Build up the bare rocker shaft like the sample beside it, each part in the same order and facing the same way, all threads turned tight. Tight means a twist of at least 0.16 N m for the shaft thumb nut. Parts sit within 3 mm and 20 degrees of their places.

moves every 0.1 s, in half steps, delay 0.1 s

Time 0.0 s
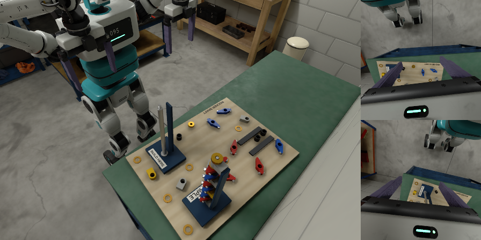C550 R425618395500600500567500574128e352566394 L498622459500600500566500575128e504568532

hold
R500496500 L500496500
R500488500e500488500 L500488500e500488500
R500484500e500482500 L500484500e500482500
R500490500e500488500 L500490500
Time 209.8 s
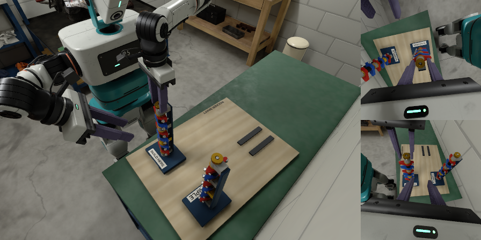C550 R461618339560574529544500410046e355602336 L480626371499600500434499575041e509567440

L500500500500388500500e475474512
L500500500500388500500
L500498500500388500500
L500500500500388500500
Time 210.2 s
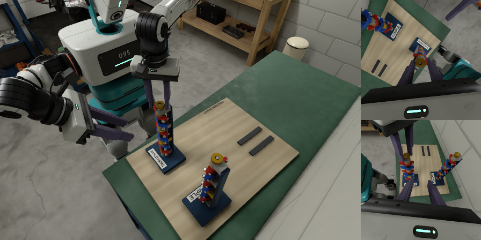C550 R461618339560574529544500410046e355602336 L481626371500600500400500501041e504562442

L500500500500388500500e467476509
L500500500500388500500
L500500500500388498500
L500500500502388498500e478490503
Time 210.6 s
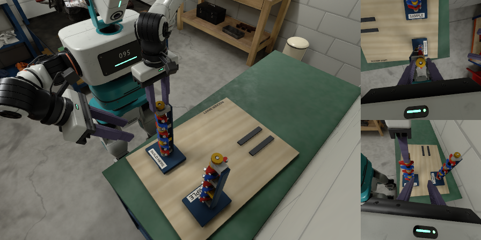C550 R461618339560574529544500410046e355602336 L481626371499600500433500426041e498557444

L500500500500388500500e492496501
L502500500500388500500e500500500
L502500502500388500500e498500500
L500500500500388500500e498500498
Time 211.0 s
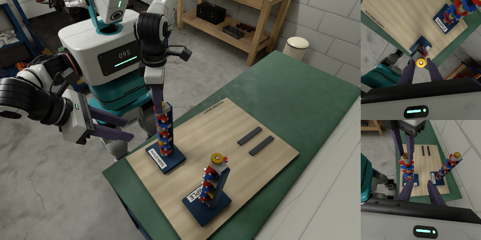C550 R461618339560574529544500410046e355602336 L481626371500600500511500401041e495556445

L498500500502394500460
L498500500502434500500
hold
L500500500500498500500
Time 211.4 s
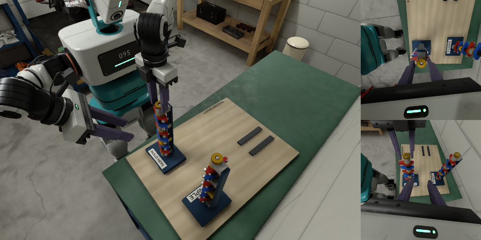C550 R461618339560574529544500410046e355602336 L480626371500600501573501432040e493555445

L497500505500500500500
hold
hold
hold
L497500505500550500500
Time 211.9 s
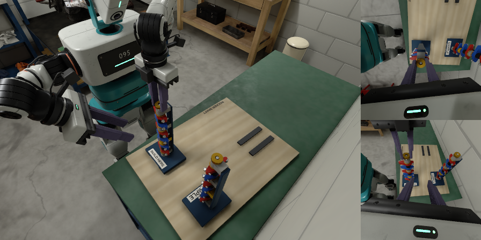C550 R461618339560574529544500410046e355602336 L481626371500600500574500433029e493555445

L497498505500596500500
L497498505500614502500
L497498505500616502500
L497498505500616502500
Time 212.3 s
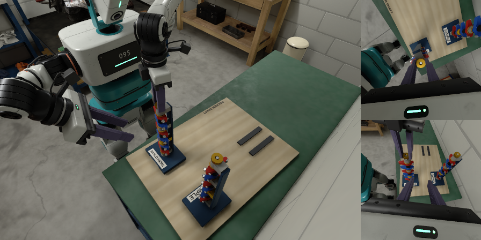C550 R461618339560574529544500410046e355602336 L481626371500600500528500404029e498557444

L497498505500614502500
L497498505500614502500
L496498503500616502500
L496498503500616502500e523520491
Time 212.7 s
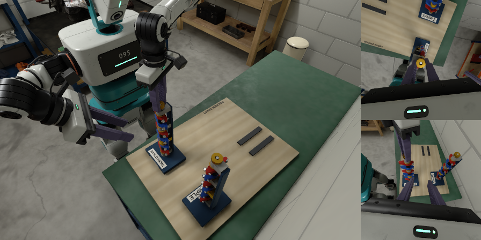C550 R461618339560574529544500410046e355602336 L481626371500600500447500415029e505562442

L496498503500614502500
L496498503500614502500
L496498503500616502500
L496498503500616502500
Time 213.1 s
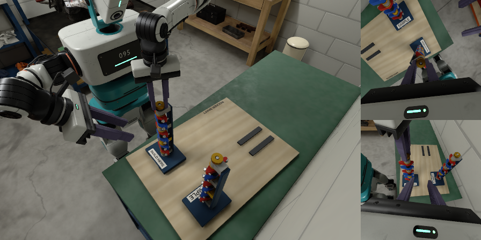C550 R461618339560574529544500410046e355602336 L481626371500600500401500483029e510567440

L496498503502616502500
L496498503502614502500e509520491
L496498503500614502500
L496498503500616500500
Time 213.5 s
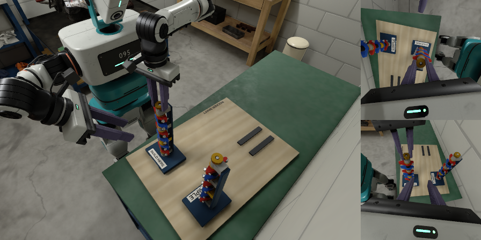C550 R461618339560575529544500410046e355602336 L481627371500600500422500563029e513572437

L496498503500616500500
L496498503502616502500
L496498503502616500500
L496498503500614500500e501508496
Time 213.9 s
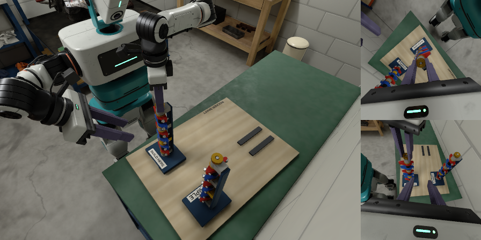C550 R461618339560574529544500410046e355602336 L481627371500600500496500600029e516578435

L496498503500614502500e498496502
L497498505500616500500
L497498505500616500500e500498500
L497498505502616500500
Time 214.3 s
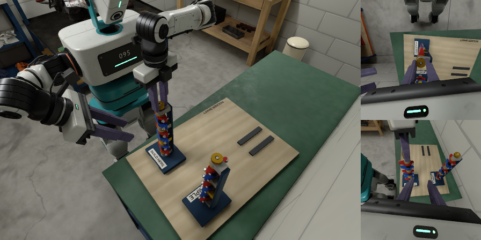C550 R461618339560574529544500410046e355602336 L481627371500600500572500570029e516579434

L497498505502608500512
L497498505502568500500
L497498505502526500500
hold
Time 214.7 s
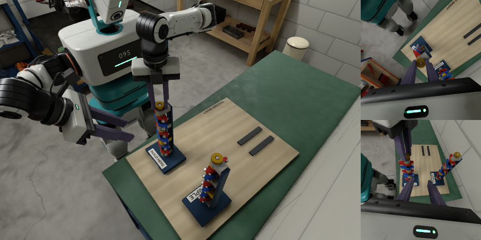C550 R461618339560574529544500410046e355602336 L481627371500600500600500507029e517581434

hold
hold
hold
hold
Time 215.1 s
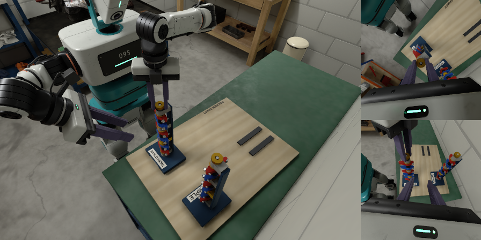C550 R461618339560574529544500410046e355602336 L481627371500600500600500504037e517581433

hold
hold
hold
L500500500500454500500e497486508
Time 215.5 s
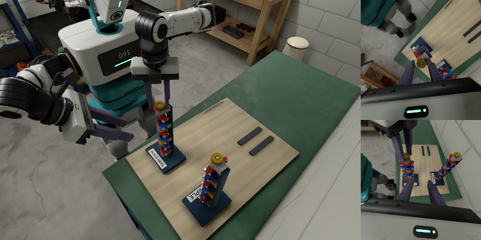C550 R461618339560574529544500410046e355602336 L480626371500600501600500504041e516581433

L500500500500406500500
L500498500500388500500
L500500500500388500500
L500500500500388500500e492476513
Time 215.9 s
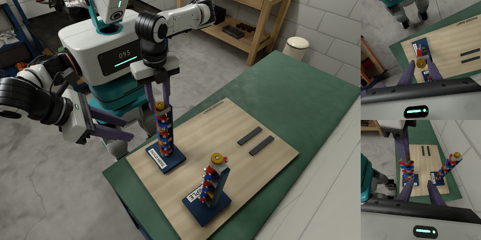C550 R461618339560574529544500410046e355602336 L480626371500600501583500556041e515577435

L500500500500388500500
L500498500500388500500
L500500500500388500500
L500500500500388500500
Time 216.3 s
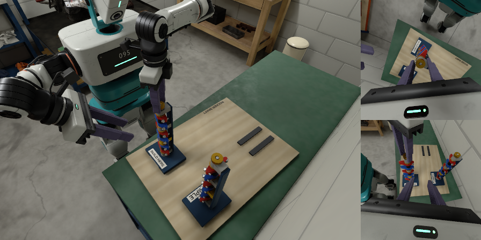C550 R461618339560574529544500410046e355602336 L480626371500600501513500599041e513573437

L500500500500388500500e484472512
L500500500500388500500
L500500500500388500500
L500500500500388500500
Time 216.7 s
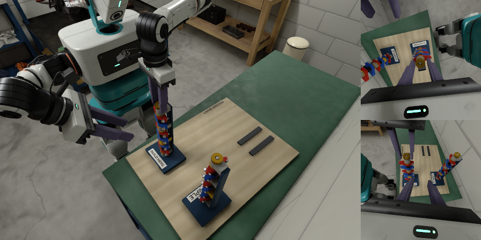C550 R461618339560574529544500410046e355602336 L481626371500600501435499576041e510568440

L500500500500388498500
L500500500500388498500e473474512
L500500500500388500500
L500500500500388500500
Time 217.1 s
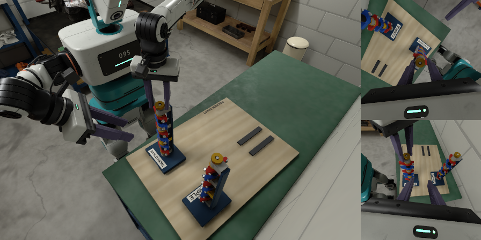C550 R461618339560574529544500410046e355602336 L481626371500600500400500501041e506563442

L500500500500388500500e469476510
L500500500500388500500
L498500500500388500500
L500500500500388500500
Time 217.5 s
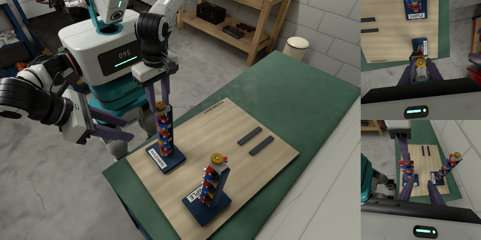C550 R461618339560574529544500410046e355602336 L480626371499600500433500426041e499558444

L502500500502388498500e476488503
L500500500502388500500e492498499
L500500500500388500500e500500500
L500500500500388500500e492496503
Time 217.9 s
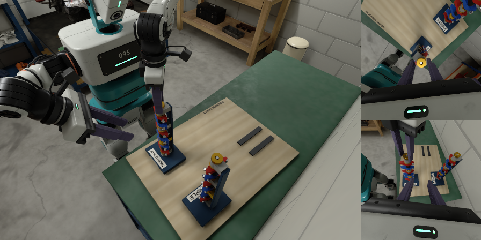C550 R461618339560574529544500410046e355602336 L481626371500600500511500401041e495555445

L500498500500396500460
L500500500500434500500
L500500500
hold
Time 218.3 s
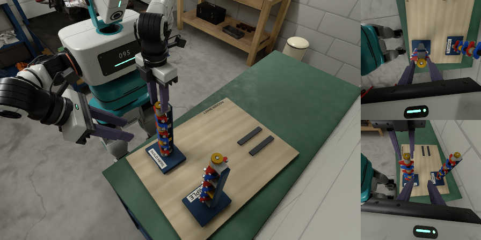C550 R461618339560574529544500410046e355602336 L480626371499600500573500431038e492554445

hold
L497500505502500500500
hold
hold
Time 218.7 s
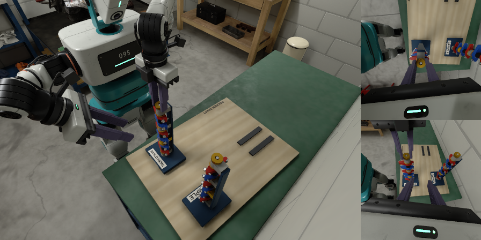C550 R461618339560574529544500410046e355602336 L481626371500600500574500433029e492554445

L497500505502550500500
L497500505502596500500
L497500505502614502500
L497500505502614502500
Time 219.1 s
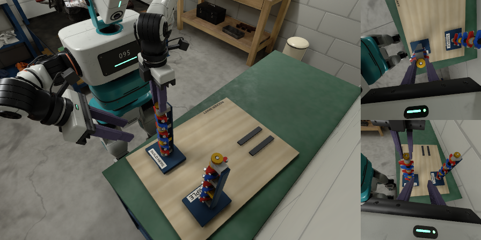C550 R461618339560574529544500410046e355602336 L481626371500600500547500412029e495555445

L497500505502614500500
L497500505502616500500
L497500505502616502500e527522490
L497500505502616502500
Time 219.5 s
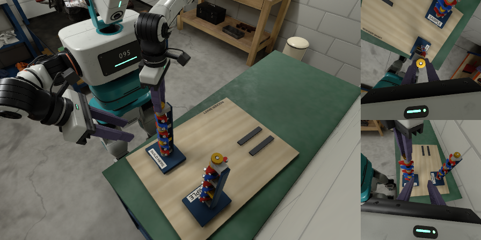C550 R461618339560574529544500410046e355602336 L481626371500600500466500406029e503560443

L497500505502616502500
L497500505502614502500
L497500505502614500500
L497500505502616500500
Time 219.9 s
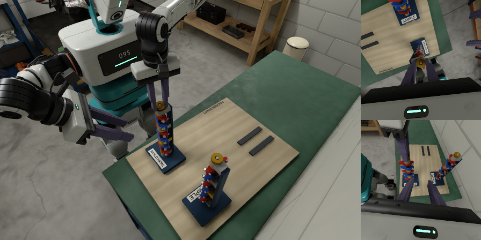C550 R461618339560574529544500410046e355602336 L481627371500600500407500463029e508565441

L497500505502616502500e514522488
L497500505502616502500
L497500505502616500500
L497500505502614500500
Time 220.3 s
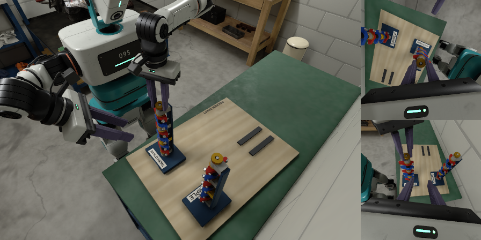C550 R461618339560574529544500410046e355602336 L481627371500600500411500546029e512570438

L497500505502614502500
L497500505502616502500e509520491
L497500505502616502500
L497500505502616502500
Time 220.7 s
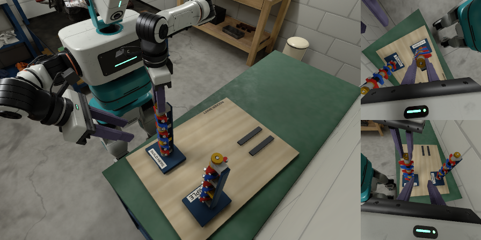C550 R461618339560574529544500410046e355602336 L481627371500600500475500597029e515575436

L497500505502616500500
L497500505502614500500e499504496
L497500505502614502500
L497500505502616502500e500504498
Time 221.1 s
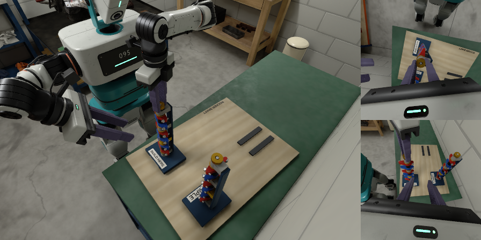C550 R461618339560574529544500410046e355602336 L481627371500600500556500583029e516578435

L497500505502616500500e496496501
L497500505502608500512
L497498505502568500500
L497498505502526500500
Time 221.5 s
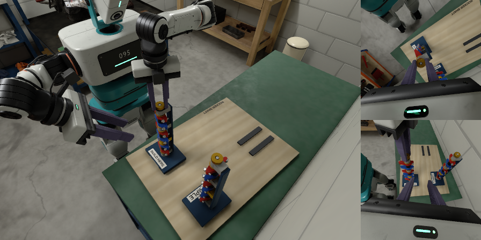C550 R461618339560574529544500410046e355602336 L481627371500600500599500516029e516579434

hold
hold
L500500500
hold
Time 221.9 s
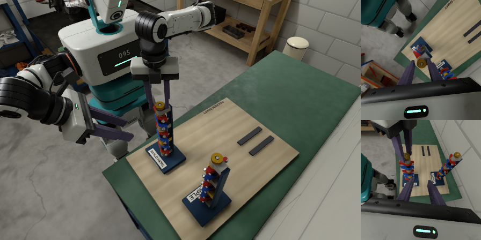C550 R461618340560574529544500410046e355602336 L480627372500600501600500504041e516580434

hold
hold
L500500500500454500500
L500500500500406500500e495480511
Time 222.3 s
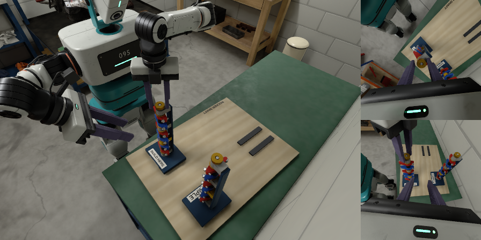C550 R461618339560574529544500410046e355602336 L480627371500600501600500508041e516580434

L500500500500388500500
L500500500500386500500
L500500500500386500500
L500500500500386500500e488474514
